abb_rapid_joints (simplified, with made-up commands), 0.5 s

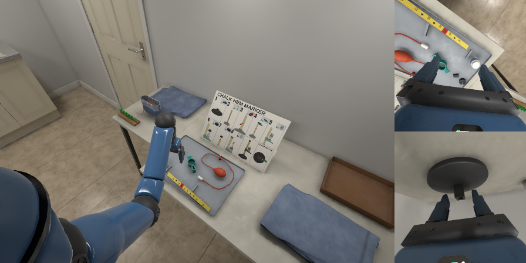R joints 53 11 77 -39 -63 63, 289 -705 853, -19 -68 -70, 96 -27 0, 54. L joints 10 24 88 0 -112 -10, 565 297 956, 0 0 -100, 0 100 0, 94. Torso joints 745. Base. Camera 107 25 1671, 66 21 -72, 30 -95 0
T_ROB_R: MoveAbsJ [53.3,10.9,76.8,-39.4,-62.6,63.4], v10, fine, tool0;
T_ROB_R: g_MoveTo 53.8;
T_ROB_L: MoveAbsJ [9.5,24.4,87.9,0.0,-112.2,-9.5], v10, fine, tool0;
T_ROB_L: g_MoveTo 94.0;
Set_torso [744.6];
Set_base [0.0,0.0,0.0];

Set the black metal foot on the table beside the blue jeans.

T_ROB_R: MoveAbsJ [54.3,12.3,72.5,-40.0,-59.6,64.6], v40, fine, tool0;
T_ROB_R: g_MoveTo 29.8;
